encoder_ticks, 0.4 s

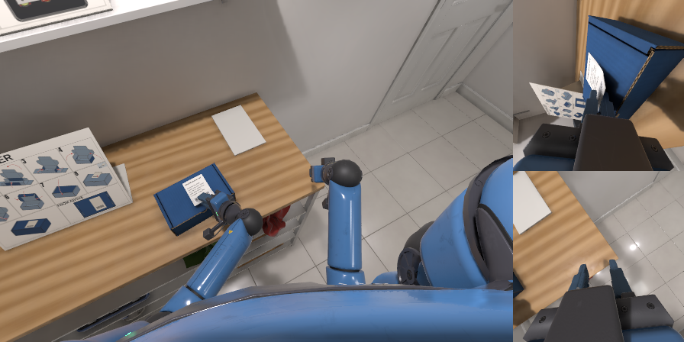R joints 19 -11 122 4 -79 -6, 459 -328 144, 53 -11 -84, -20 -98 0, 40. L joints -47 3 84 -62 -85 -9, 486 63 95, 69 54 -48, -47 -16 -87, 8. Torso joints 830. Base. Camera 96 -17 861, 50 -13 -85, -25 -97 0
2259,1922,3442,2090,1147,1974,40,1509,2082,3006,1347,1083,1942,8,830,0,0,2048

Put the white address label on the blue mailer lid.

2259,1922,3442,2090,1147,1974,40,1516,2082,3033,1350,1078,1916,16,830,0,0,2048
